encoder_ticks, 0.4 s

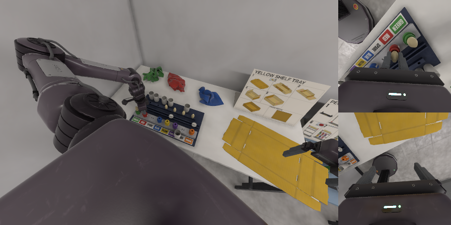R joints -46 134 49 112 -73 24 149, 452 -239 1140, 0 0 -100, 0 -100 0, 110. L joints 43 95 -80 108 -53 -7 -106, 294 473 895, 0 0 -100, 46 89 0, 19. Torso joints 844. Base. Head 44 57. Camera 106 50 1542, 39 38 -84, 69 -72 0
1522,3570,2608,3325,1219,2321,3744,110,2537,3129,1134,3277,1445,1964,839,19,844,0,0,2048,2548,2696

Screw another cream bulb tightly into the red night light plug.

1522,3571,2607,3325,1220,2322,3744,110,2542,3127,1130,3275,1442,1964,341,0,844,0,0,2048,2546,2696
